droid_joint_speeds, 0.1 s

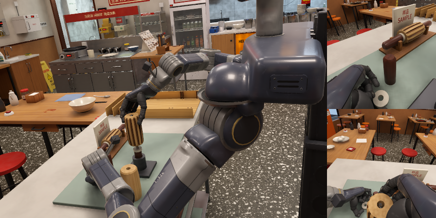R joints 36 90 -80 113 59 -66 98, 480 10 220, 3 54 -84, 100 -7 0, 48, tips 15 12 124, 21 74 126, 4 76 125, -13 70 121, -28 88 110. L joints 48 55 -86 83 67 -44 29, 561 86 9, -9 -50 -86, -98 19 0, 27, tips 16 -17 106, 16 -76 107, 6 -44 74, -10 -40 66, -22 -39 60. Torso joints 523. Base. Camera -44 722 581, 45 -82 -36, -89 -44 -12

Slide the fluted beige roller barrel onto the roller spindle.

[0.02, -0.15, -0.14, 0.02, -0.20, 0.07, 0.03, 0.65, 0.000, 0.000, 0.000, 0.000, 0.000, 0.000, 0.000, 0.000, 0.000, 0.000, 0.000, 0.000, 0.000, 0.000, 0.000, 0.00, 0.00, 0.00, -0.01, 0.00, 0.00, 0.00, 0.70, 0.000, 0.000, 0.000, 0.000, 0.000, 0.000, 0.000, 0.000, 0.000, 0.000, 0.000, 0.000, 0.000, 0.000, 0.000, 0.002, 0.000, 0.000, 0.00]
